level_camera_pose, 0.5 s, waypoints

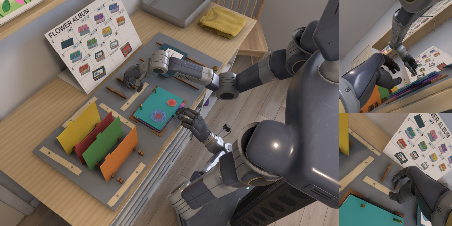R -90 864 708, 0 100 0, -85 0 53, 30, tips 16 25 124, 24 69 126, 7 69 125, -10 41 66, -22 39 59. L 106 858 572, -82 23 52, 20 97 -12, 17, tips 15 -30 124, 24 -62 126, 6 -62 126, -10 -40 66, -21 -39 60. Base. Camera 941, 6 83 56, 100 -7 0
R477716427500600500415500553030t500500500i500500500m500500500r500500500l500500500 L526715393418523552520597488017t500500500i500500500m500500500r500500500l500500500 B500500500

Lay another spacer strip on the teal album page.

R477717427500600500415500553031l501500499 L515687378443574536563568461016t500498500
